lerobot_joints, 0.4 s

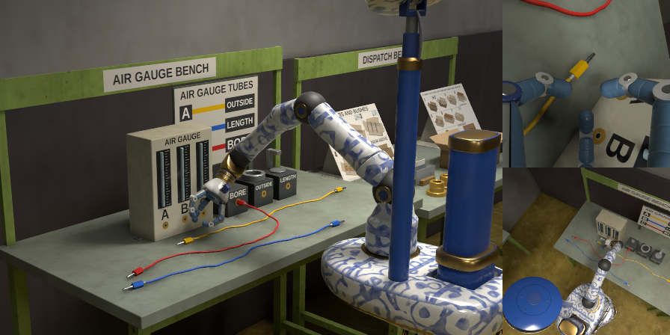R joints -3 50 0 81 -123 -59 119, 619 207 919, 5 72 -69, 87 30 38, 35, tips 0 -26 132, 22 12 132, -23 13 132. Torso joints 526. Base. Camera -986 1685 1671, 66 -71 -26, -73 -68 0
{"j1.pos": -2.6, "j2.pos": 49.6, "j3.pos": 0.1, "j4.pos": 81.4, "j5.pos": -123.0, "j6.pos": -59.1, "j7.pos": 119.5, "grip.pos": 25, "thumb_x.pos": 0.0, "thumb_y.pos": -25.5, "thumb_z.pos": 132.5, "index_x.pos": 22.2, "index_y.pos": 12.4, "index_z.pos": 132.3, "middle_x.pos": -22.6, "middle_y.pos": 13.1, "middle_z.pos": 132.4, "t1.pos": 526.0, "forward.pos": 0.0, "left.pos": 0.0, "turn_left.pos": 0.0}

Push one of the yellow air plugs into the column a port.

{"j1.pos": -3.4, "j2.pos": 50.8, "j3.pos": 0.0, "j4.pos": 80.4, "j5.pos": -123.6, "j6.pos": -59.2, "j7.pos": 119.1, "grip.pos": 25, "thumb_x.pos": 0.0, "thumb_y.pos": -25.6, "thumb_z.pos": 132.0, "index_x.pos": 21.9, "index_y.pos": 12.5, "index_z.pos": 131.9, "middle_x.pos": -22.4, "middle_y.pos": 13.0, "middle_z.pos": 132.3, "t1.pos": 526.0, "forward.pos": 0.2, "left.pos": 0.0, "turn_left.pos": 0.0}
